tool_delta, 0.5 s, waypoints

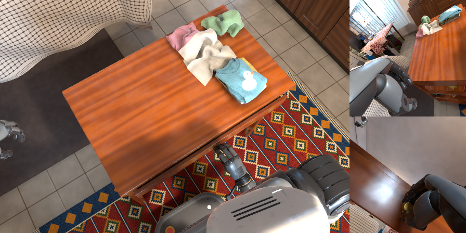R 167 1154 292, -54 26 80, -15 -96 22, 14, tips 17 32 122, 25 62 125, 6 62 125, -13 57 121. L -457 767 212, -1 100 1, -37 1 -93, 29, tips 16 -24 123, 26 -69 124, 6 -70 125, -15 -70 121. Base. Camera 1834, -1 93 36, 100 1 0

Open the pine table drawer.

R501496484499500500487t504528488i499482493m500491496r499501500 L501501500500500500501t500500500i500501500m500500500r500501500 B500500500
